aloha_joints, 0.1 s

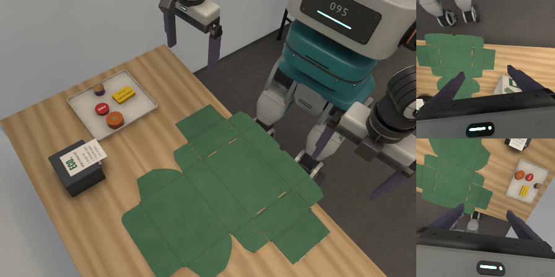R joints 125 41 -105 92 -64 98 -130, 459 -217 337, 0 0 -100, 0 -100 0, 128. L joints 126 41 -109 86 -64 97 -138, 485 246 333, 0 0 -100, 0 100 0, 128. Torso joints 363. Base. Camera 925 218 947, -42 -33 -85, -66 75 4
[2.197, 0.721, -1.910, 1.509, -1.118, 1.693, -2.404, 1.00, 2.183, 0.722, -1.827, 1.613, -1.112, 1.713, -2.276, 1.00, 0.363, 0.000, 0.000, 0.000]

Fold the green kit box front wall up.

[2.147, 0.720, -1.901, 1.516, -1.076, 1.657, -2.355, 0.95, 2.182, 0.719, -1.827, 1.609, -1.112, 1.713, -2.278, 1.00, 0.363, 0.000, 0.000, 0.000]
